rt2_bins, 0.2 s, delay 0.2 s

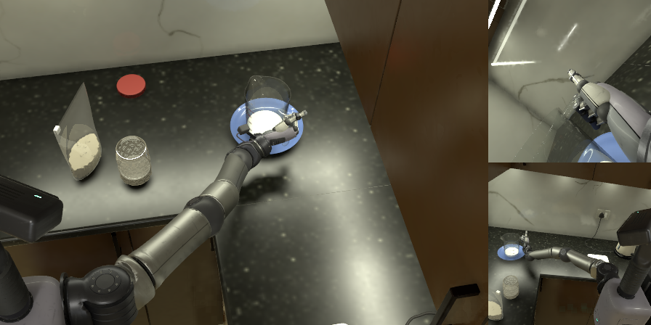R 606 -635 132, 89 -39 24, -39 -92 -2, 0, tips 56 80 66, 19 36 50, 4 37 46, -10 36 43. Camera -543 -299 1490, 59 -11 -80, -17 -99 1

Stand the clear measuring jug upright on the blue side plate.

0 128 128 128 128 128 128 255 128 128 128 129 148 146 128 149 151 127 147 150
